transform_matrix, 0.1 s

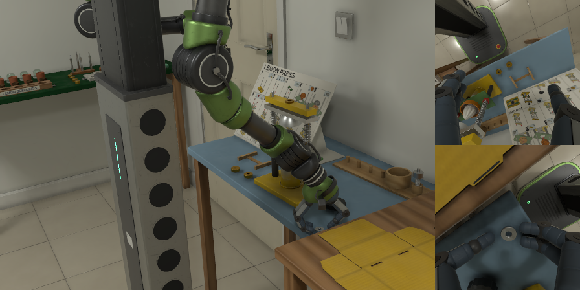R 258 -250 1, 0 -1 -100, -87 49 -1, 34, tips 0 -26 130, 12 25 130, -12 25 130. L 220 207 282, 0 0 -100, 51 86 0, 126, tips 0 75 145, 12 -73 147, -12 -74 146. Base. Camera -492 -1212 732, 41 84 -37, 89 -46 -7
right matrix: -0.492 -0.871 0.003 0.258 -0.871 0.492 -0.007 -0.250 0.005 -0.006 -1.000 0.001; gripper: 0.034; thumb: 0.000 -0.026 0.130; index: 0.012 0.025 0.130; middle: -0.012 0.025 0.130
left matrix: -0.859 0.512 0.000 0.220 0.512 0.859 0.001 0.207 0.000 0.000 -1.000 0.282; gripper: 0.126; thumb: 0.000 0.075 0.145; index: 0.012 -0.073 0.147; middle: -0.012 -0.074 0.146
base: 0.000 0.000 0.000

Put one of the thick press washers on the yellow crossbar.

right gripper: 0.025; thumb: 0.000 -0.021 0.130; index: 0.012 0.020 0.130; middle: -0.012 0.020 0.130
left index: 0.012 -0.074 0.147
